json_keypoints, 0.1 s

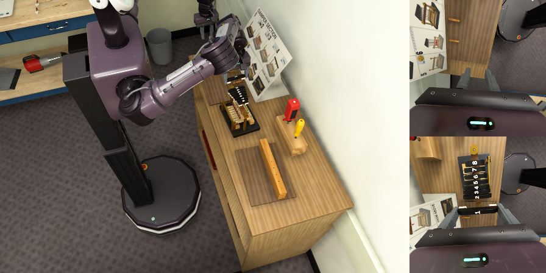R 495 29 246, 1 -1 -100, -100 -6 -1, 88. L 448 334 260, 0 0 -100, -100 -6 0, 33. Base. Camera 149 -869 1229, 11 54 -83, 96 -26 -4
{"right": {"points": [493.7, 30.1, 365.9, 548.4, 32.6, 246.3, 441.0, 25.7, 245.5]}, "left": {"points": [447.7, 334.4, 380.3, 420.9, 332.8, 260.4, 474.1, 336.1, 260.3]}, "base": [0.0, 0.0, 0.000]}

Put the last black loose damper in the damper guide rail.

{"right": {"points": [493.5, 30.2, 360.2, 545.4, 32.4, 240.5, 443.3, 25.8, 239.9]}, "left": {"points": [447.4, 334.6, 380.4, 420.7, 332.9, 260.4, 473.9, 336.2, 260.3]}, "base": [-0.1, 0.0, 0.000]}
